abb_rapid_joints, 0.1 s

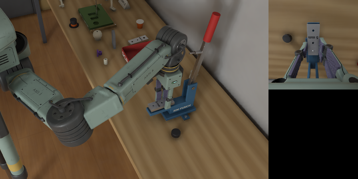R joints 95 101 -77 101 103 -100 23, 584 -333 76, 0 0 -100, 25 97 0, 29. Torso joints 554. Base. Camera -2 -875 927, 45 54 -71, 78 -63 1
MoveAbsJ [94.9,101.0,-77.0,101.3,103.5,-100.3,23.2], vmax, fine, tool0;
g_MoveTo 29.4;
Set_torso [554.3];
Set_base [0.0,0.0,0.0];

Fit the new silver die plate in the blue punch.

MoveAbsJ [94.9,100.6,-77.3,101.5,103.1,-100.1,23.3], vmax, fine, tool0;
g_MoveTo 0.4;
